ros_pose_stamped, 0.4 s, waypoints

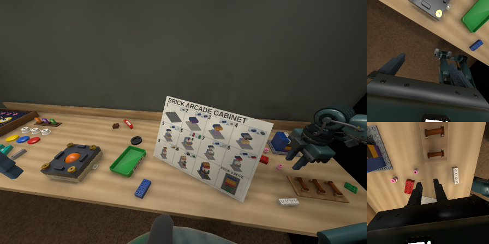R 342 -458 959, 1 -1 -100, -99 17 -1, 29. L 321 399 1102, 1 -1 -100, 0 -100 1, 110. Base. Camera 116 -12 1356, 80 -11 -59, -14 -99 0
right_pose: {position: {x: 0.3418, y: -0.4576, z: 0.9586}, orientation: {x: -0.644, y: 0.765, z: -0.007, w: 0.000}}
right_gripper: {position: 0.0293}
left_pose: {position: {x: 0.3209, y: 0.3987, z: 1.1020}, orientation: {x: 1.000, y: 0.000, z: 0.005, w: 0.005}}
left_gripper: {position: 0.1100}
base: {forward: 0.0000, left: 0.0000, turn_left: 0.000}

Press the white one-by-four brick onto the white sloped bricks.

right_pose: {position: {x: 0.2679, y: -0.4130, z: 0.9299}, orientation: {x: -0.645, y: 0.764, z: -0.003, w: 0.001}}
left_pose: {position: {x: 0.3210, y: 0.3983, z: 1.1024}, orientation: {x: 1.000, y: 0.001, z: 0.000, w: 0.001}}
base: {forward: 0.0002, left: -0.0003, turn_left: 0.000}
